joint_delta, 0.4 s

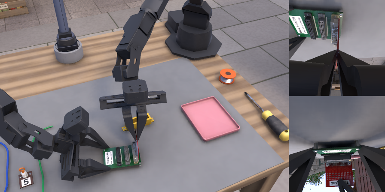R joints 40 50 69 69 35 -91, 489 40 17, 12 81 -57, -99 15 0, 59. L joints 46 28 87 -32 42 57, 497 116 75, 57 -8 -82, 15 99 0, 0. Camera 887 15 583, -70 22 -68, 29 96 0

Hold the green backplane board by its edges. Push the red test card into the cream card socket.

R500500501491500504507 L500498500499497499523
